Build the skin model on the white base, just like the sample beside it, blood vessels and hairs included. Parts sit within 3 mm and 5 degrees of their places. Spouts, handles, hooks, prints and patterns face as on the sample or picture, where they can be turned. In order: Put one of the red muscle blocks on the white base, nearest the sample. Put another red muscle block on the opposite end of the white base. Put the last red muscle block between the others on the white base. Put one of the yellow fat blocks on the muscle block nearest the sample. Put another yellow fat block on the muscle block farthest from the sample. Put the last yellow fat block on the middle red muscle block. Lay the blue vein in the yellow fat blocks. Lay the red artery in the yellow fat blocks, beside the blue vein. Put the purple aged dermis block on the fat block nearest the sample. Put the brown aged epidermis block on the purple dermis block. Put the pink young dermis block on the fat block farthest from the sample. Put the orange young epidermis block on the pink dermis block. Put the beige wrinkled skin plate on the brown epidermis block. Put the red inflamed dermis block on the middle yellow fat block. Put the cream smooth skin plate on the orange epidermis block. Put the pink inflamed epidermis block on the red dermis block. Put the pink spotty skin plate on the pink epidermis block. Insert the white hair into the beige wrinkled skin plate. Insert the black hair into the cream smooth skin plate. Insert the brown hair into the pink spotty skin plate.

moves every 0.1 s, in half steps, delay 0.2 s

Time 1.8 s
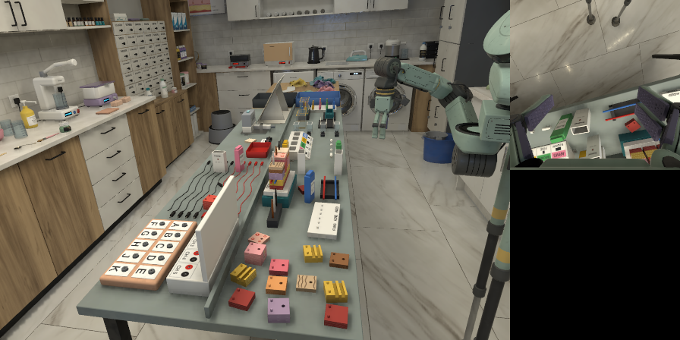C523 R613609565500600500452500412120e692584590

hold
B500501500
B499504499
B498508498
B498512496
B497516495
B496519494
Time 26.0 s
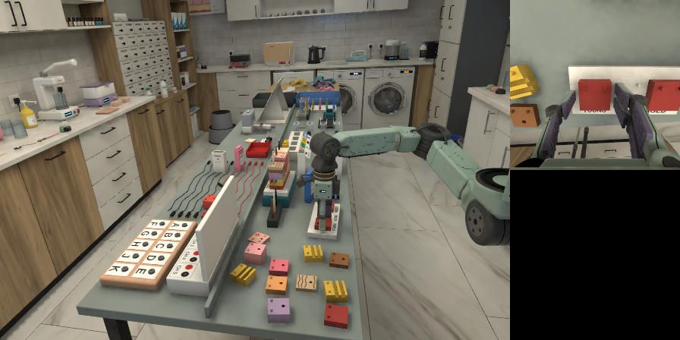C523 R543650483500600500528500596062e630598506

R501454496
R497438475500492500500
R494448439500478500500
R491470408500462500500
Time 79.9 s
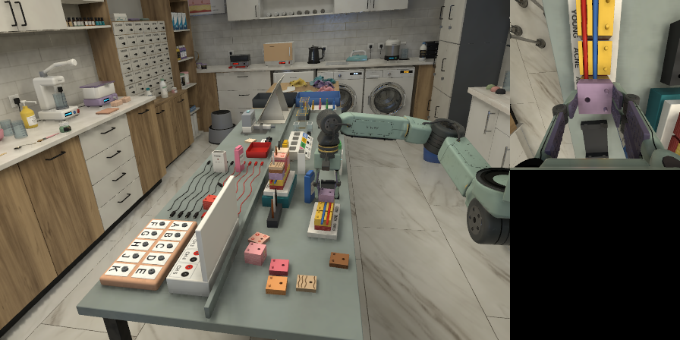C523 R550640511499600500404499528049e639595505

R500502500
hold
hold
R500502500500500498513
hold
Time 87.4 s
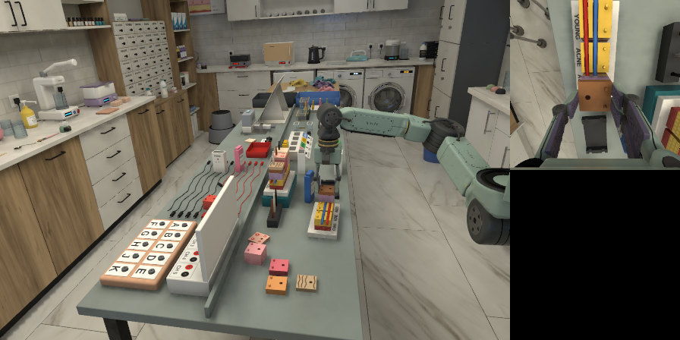C523 R550635511499600500404499528049e638595505

R500504500
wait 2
R500504500500500498510
R500504500500500498507
hold
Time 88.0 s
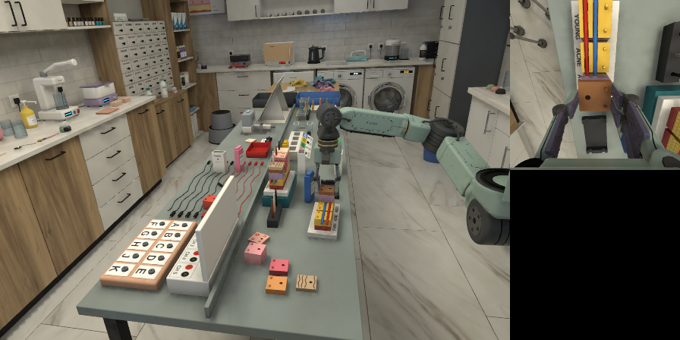C523 R550635511500600500404500528050e638595505

hold
R498482498
R495452495
R477446479500502500500
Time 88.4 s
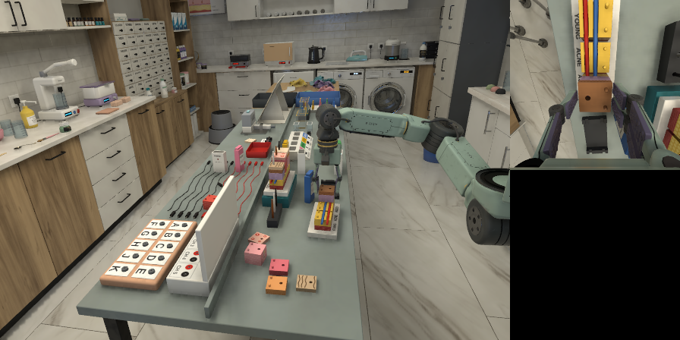C523 R550635511501600500404501528056e638595505

R444468450
R419496426500502500500
R410514419
R413522417500502500500
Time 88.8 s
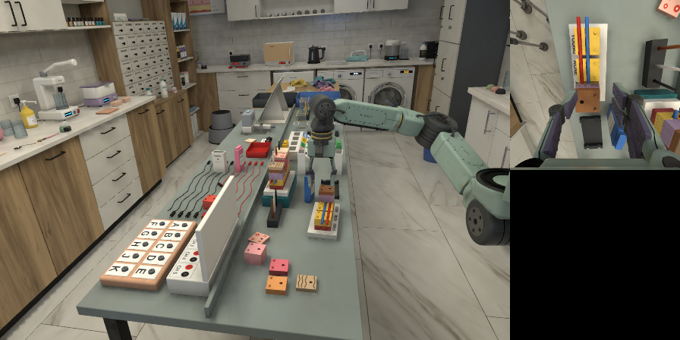C523 R542627503500600500404501529056e631589504

R412524419500504502500
R409524417500504502500
R411522417500504502500
R413522417
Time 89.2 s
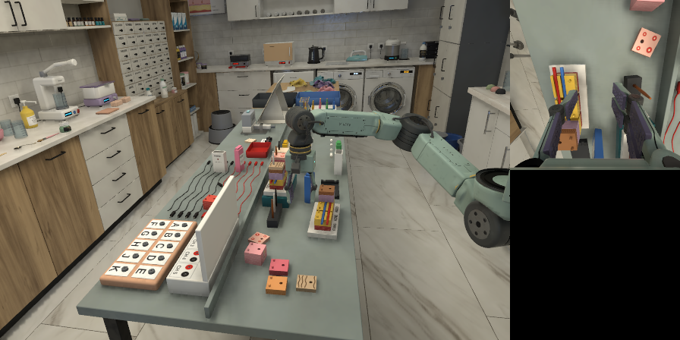C523 R523631485501600500405501531056e612589501

R411526417500504502500
R412530419
R414534421
R425534431500502502500
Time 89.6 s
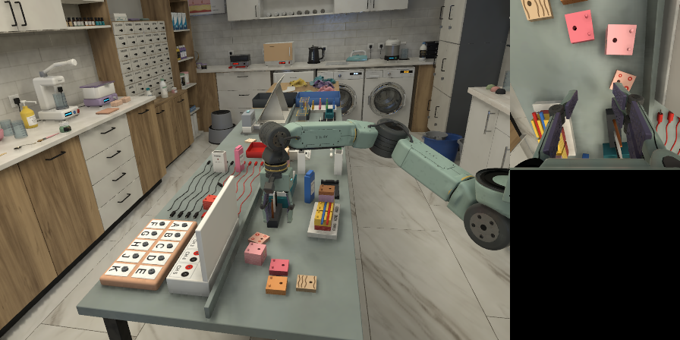C523 R507636469501600500406501533056e592589494

R441530445
R463520464
R484508488
hold
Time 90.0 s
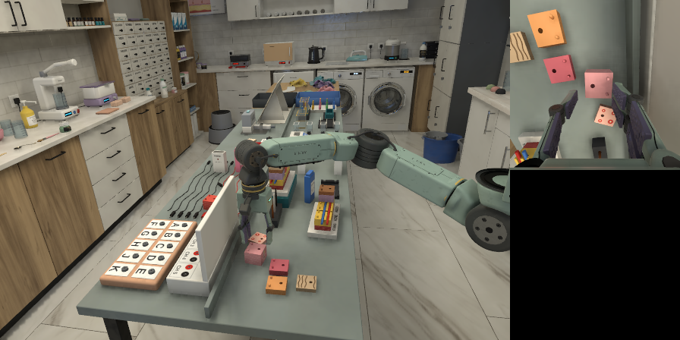C523 R490643453501600499406501534056e575593484

R500500502
hold
R500512500
R500530500502500500500
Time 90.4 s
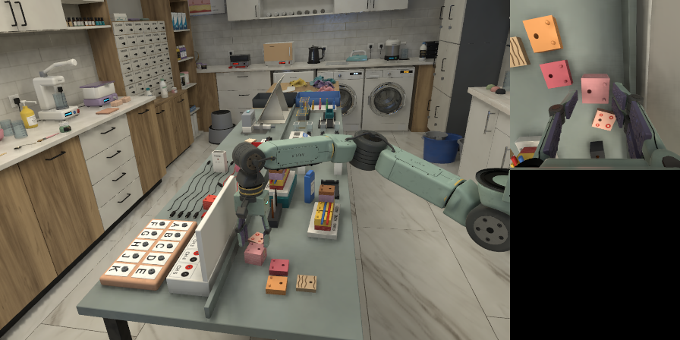C523 R488644452500600499406500534056e573594482

R500540502
R500534502
R500522502
R500508500
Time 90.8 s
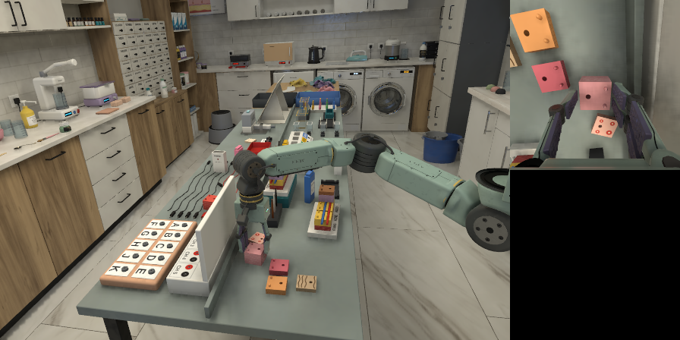C523 R488650452500600500406500534056e573596483

hold
hold
R500500500500500500460
R500500500500500500460
R500500500500500500460
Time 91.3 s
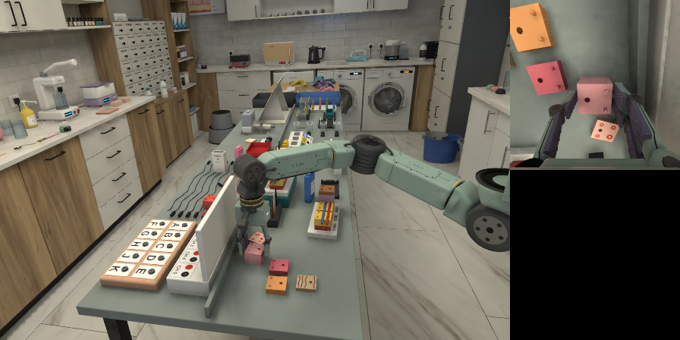C523 R488652452500600500406500534056e573597483

R500500500500500500460
R500500500500500500490
R500500500500500500490
R500500500500500500490
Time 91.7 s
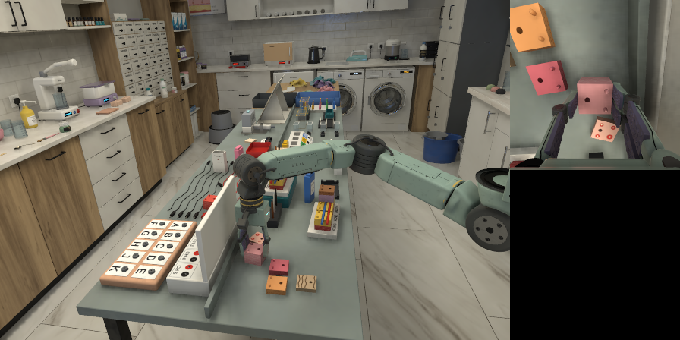C523 R488652452500600500406500534050e573597483

hold
R508484503
R521458511
R543438524
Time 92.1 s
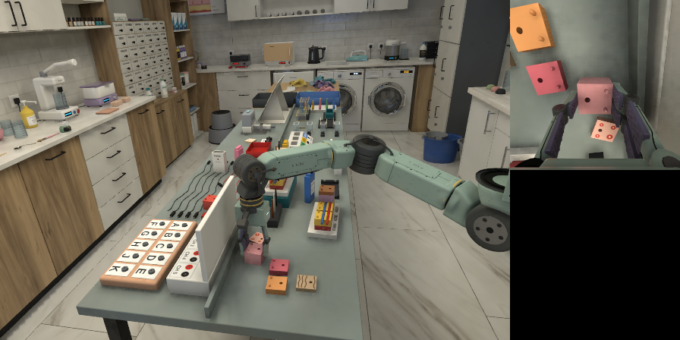C523 R488652452500600500406500534049e573597483

R571440540500498500500
R594450553498496500500
R603462559498496498500
R607468561500496498500
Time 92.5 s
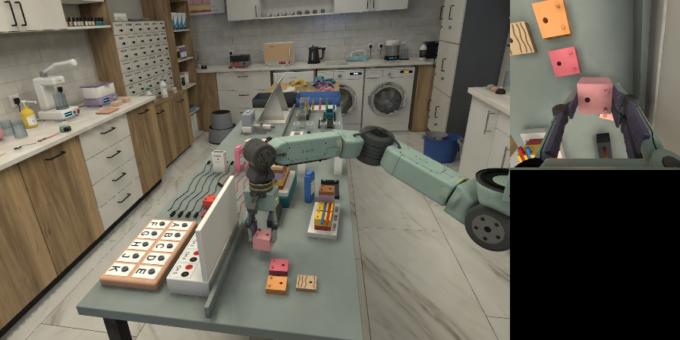C523 R495643456499600501406499534049e582591488

R605472559500496498500
R609476560498494498500
R607484559
R596496554500496498500
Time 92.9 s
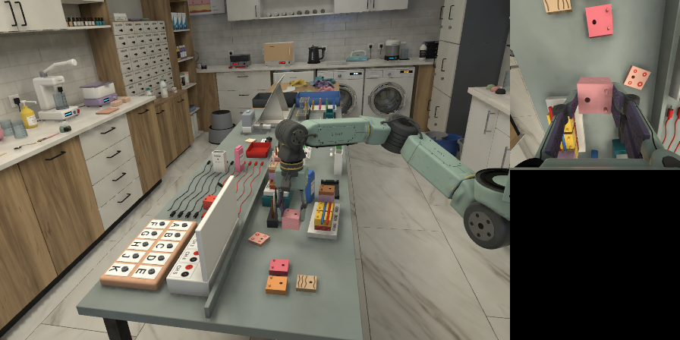C523 R519634470499600501405499531049e605588499

R577508543
R550510529
R522506513
hold
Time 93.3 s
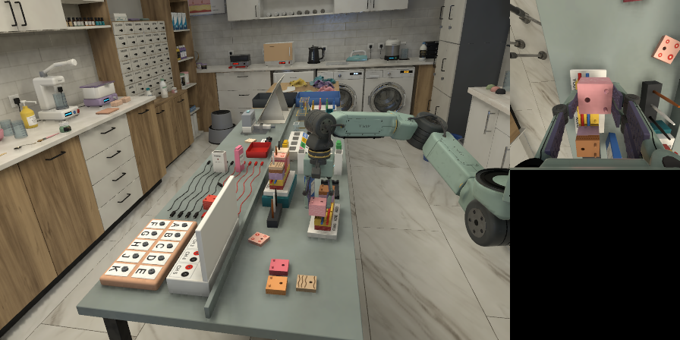C523 R540632482499600500404499528049e626589504

hold
hold
R500506500
R502514500498500500500
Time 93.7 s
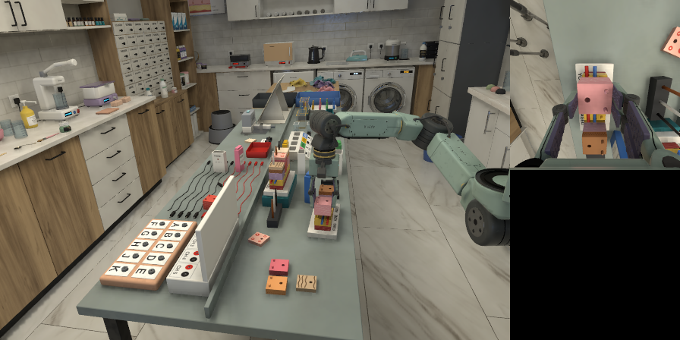C523 R542633483500600500404500528049e628590504

R502516500
R500516502
R500516500
R500518500
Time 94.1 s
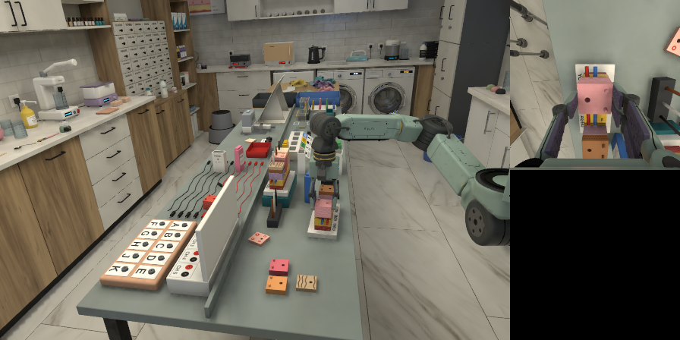C523 R543636483500600500404500528049e629591504

hold
hold
R500508500
R500502500
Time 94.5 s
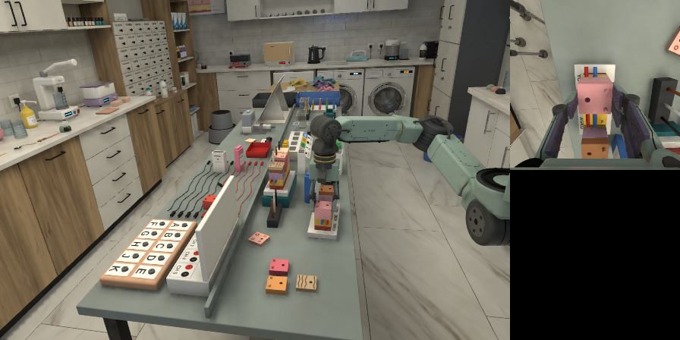C523 R542637483499600500404499528049e629592505

hold
hold
R500502500500498500512
hold
hold
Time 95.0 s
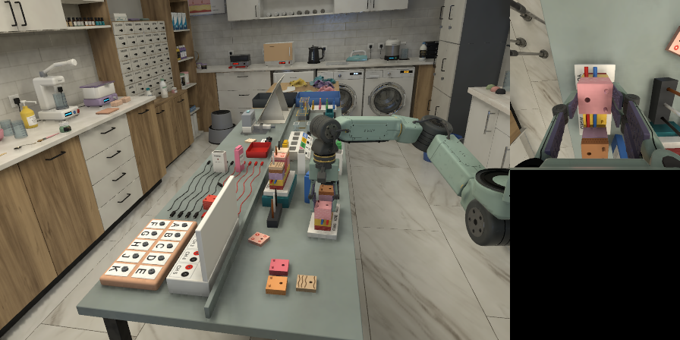C523 R542637483500600500404500528049e629592505

hold
hold
hold
R498482500
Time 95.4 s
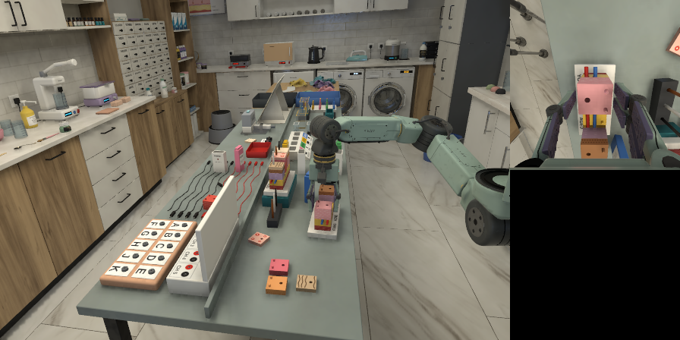C523 R542637483500600500404500527061e629592505

R497450495
R483442473
R458466440500498500500
R439498413
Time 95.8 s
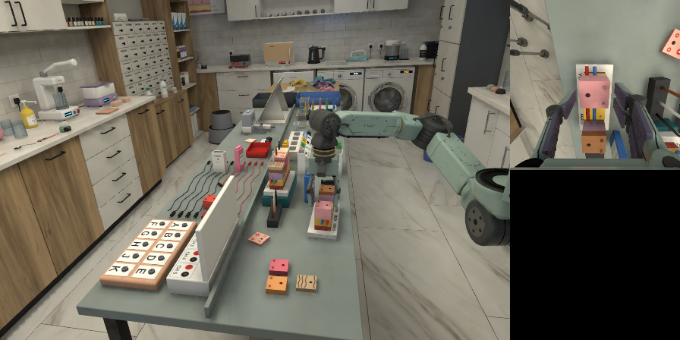C523 R542630482500600500404500527061e628590504

R433522402500496498500
R431530398500494500500
R430534395500494500500
R429536397498496502500
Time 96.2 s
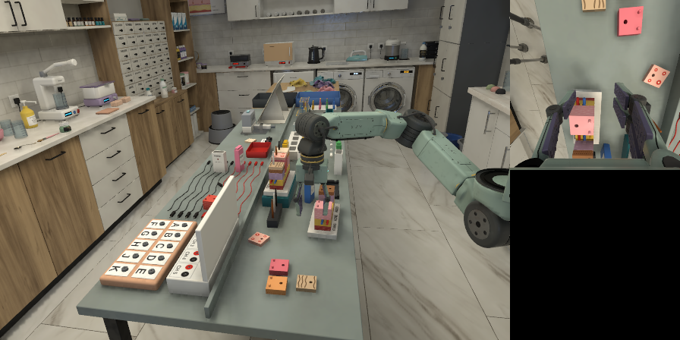C523 R529631463501600500403501525061e613585500

R431534400498494502500
R429536397500494502500
R431538398500496502500
R438538409500496502500
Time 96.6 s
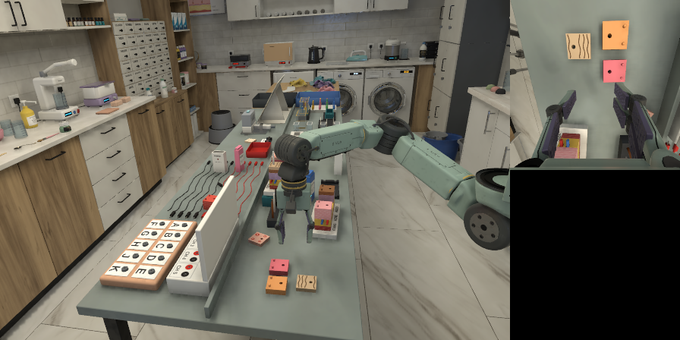C523 R514638441501600500402501521061e591586492

R451532431
R468522453
R486510482
hold
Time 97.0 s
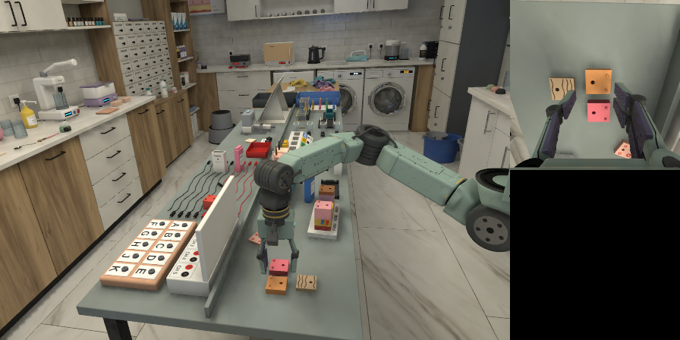C523 R503645423501600500402501519061e573589481

R500500502
hold
R500512500
R500530500
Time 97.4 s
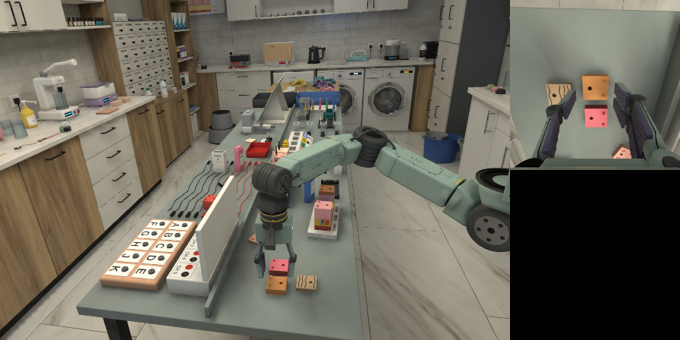C523 R502646422500600500402500519061e571590479

R498540500
R498534500
R500526500
R500520500
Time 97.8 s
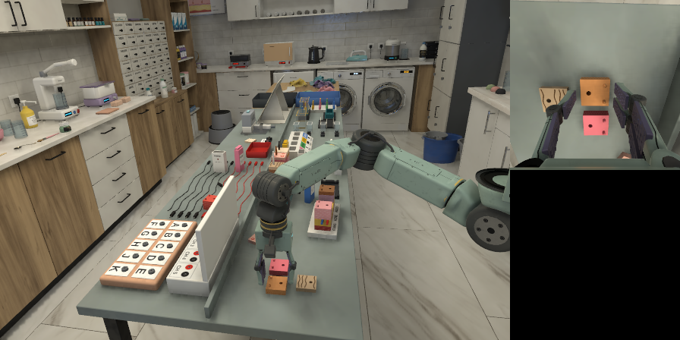C523 R501652422500600500402500519061e571592480

R500516500
hold
hold
hold
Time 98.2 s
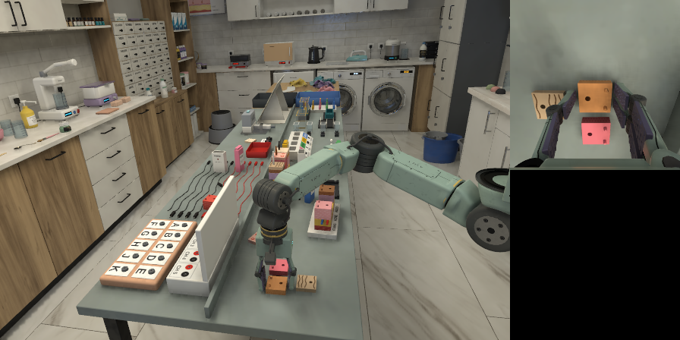C523 R501656422500600500402500519061e571594480

R500500500500500500460
R500500500500500500460
R500500500500500500460
R500500500500500500460
R500500500500500500460
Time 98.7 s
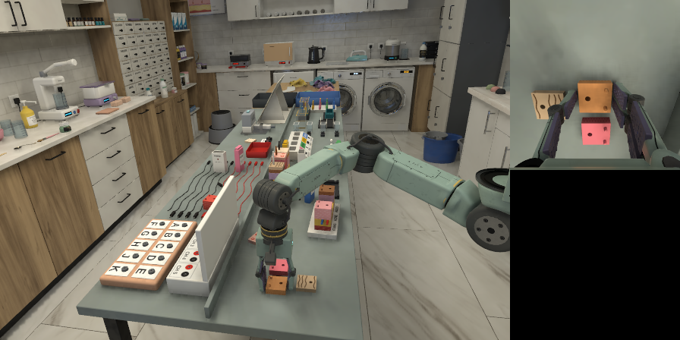C523 R501656422500600500402500519055e571594480

R500500500500500500490
R500500500500500500490
R500500500500500500490
R503484506
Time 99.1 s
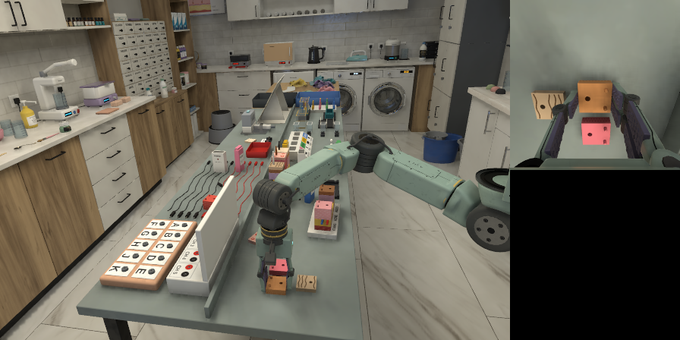C523 R501656422500600500402500519049e571594480

R510456516
R525436538
R545438565500502500500
R559446587498504500500
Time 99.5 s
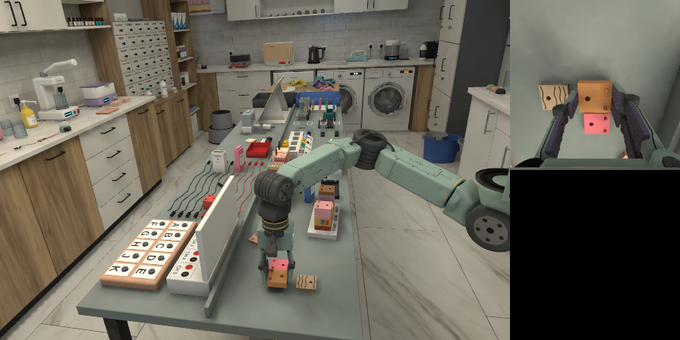C523 R503650424500600500402500519049e572592481

R565454598498504500500
R565458596500504498500
R565458596500506498500
R565460596500506498500
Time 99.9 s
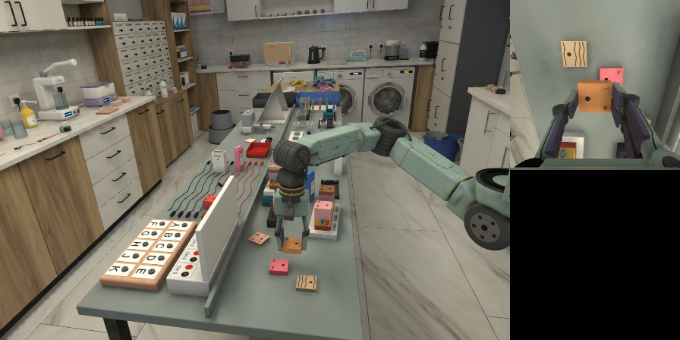C523 R516639443499600499402499521049e589587492

R567460600500506498500
R565464598
R567470598500504498500
R562484589500504498500
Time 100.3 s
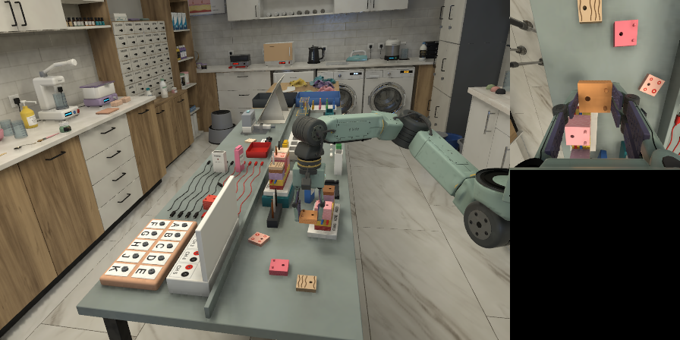C523 R530630464499600499403499525049e609585499

R549502571
R530510547502502498500
R511508520
R503502505
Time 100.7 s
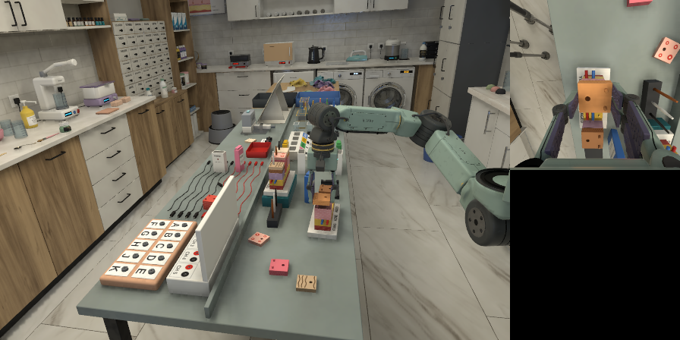C523 R541628482500600499404500527049e626587503

hold
hold
R500506500
R502512500
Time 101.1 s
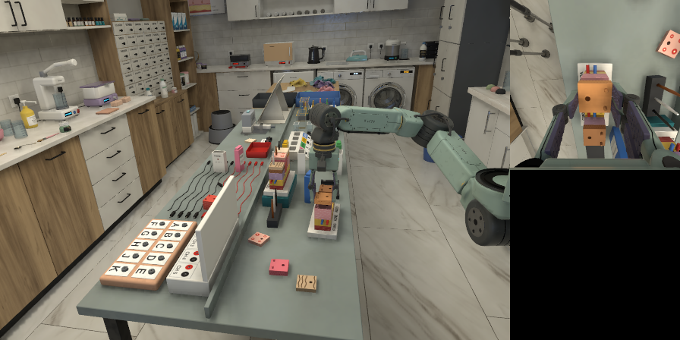C523 R542628483500600500404500528049e628588503

R502514500
R500516500
R500516500
R500516500
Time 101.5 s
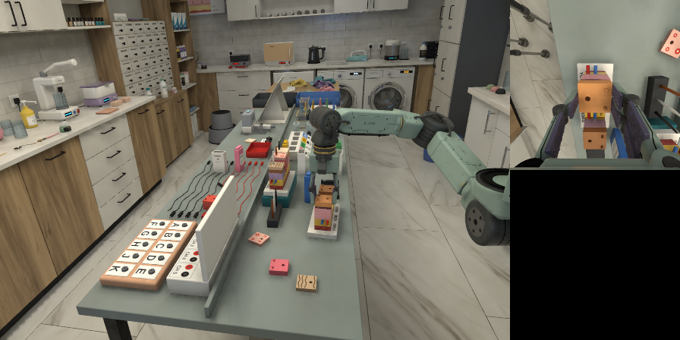C523 R543631483500600500404500528049e628589503

R500514500
hold
R500506500
R500502500
R500500500
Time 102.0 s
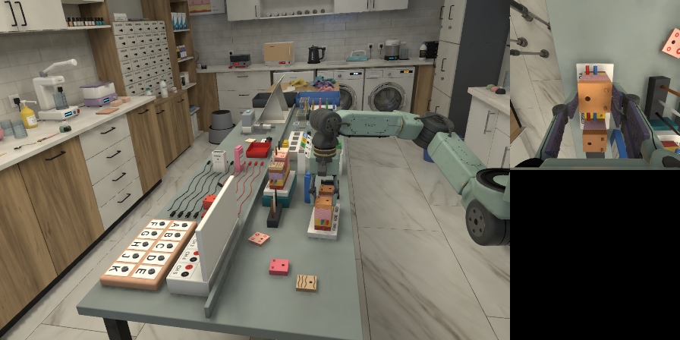C523 R543632483500600500404500528049e629589504

hold
hold
R500500500500500500513
hold
hold
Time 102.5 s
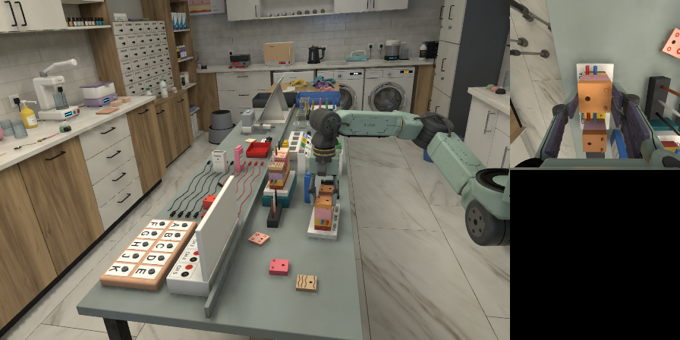C523 R542632483500600500404500528049e628589504

hold
hold
hold
R499486496
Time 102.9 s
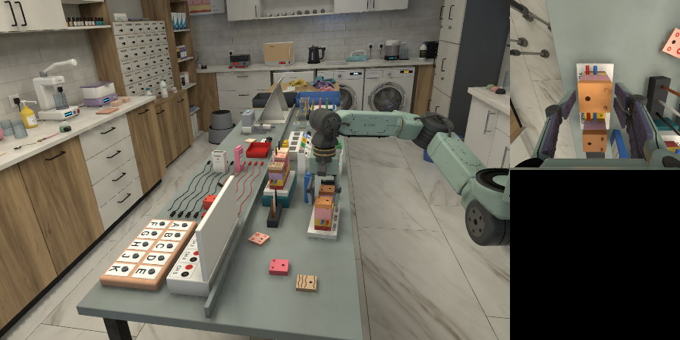C523 R542632483500600500404500528062e629589504

R496462487
R487456464
R475476432500498500500
R466504410500496500500
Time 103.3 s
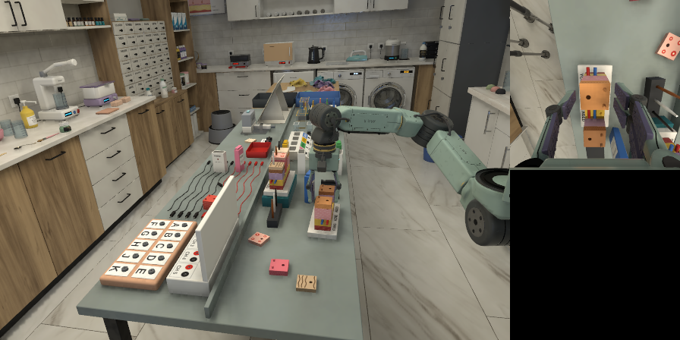C523 R542627481500600500404500528062e628587503

R463526402500496500500
R463538402498496500500
R463542402498496500500
R463542400500496500500
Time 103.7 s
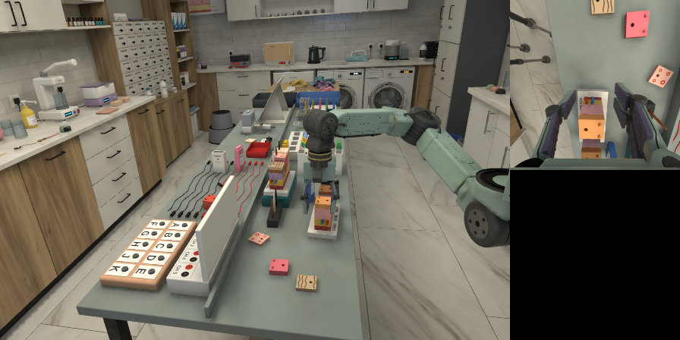C523 R535629462500600500403500525062e617584500

R463542400500496500500
R465542402500496502500
R465544404500496502500
R469540415498496502500
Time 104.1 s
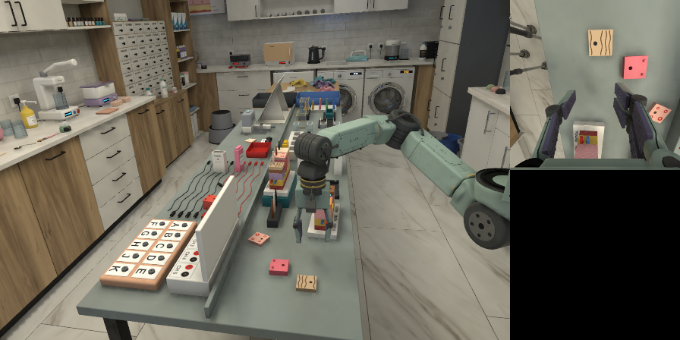C523 R527638440501600500403501522062e600584496

R475532436
R483522459
R494508483
R498502498500500500500
